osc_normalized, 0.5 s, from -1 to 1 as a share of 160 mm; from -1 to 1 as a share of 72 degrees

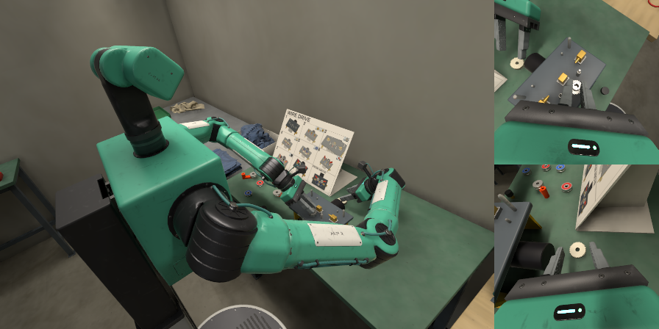R 694 -21 52, -18 73 -66, 97 24 1, 51. L 486 -32 124, 32 -58 -75, -88 -47 0, 15. Base. Camera -4 -575 851, 37 74 -56, 82 -54 -18

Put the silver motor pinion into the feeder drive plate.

[0.000, 0.000, 0.000, 0.000, 0.000, 0.000, 0.08, -0.005, 0.000, -0.061, 0.000, 0.000, 0.000, 0.84, 0.000, 0.000, 0.000]
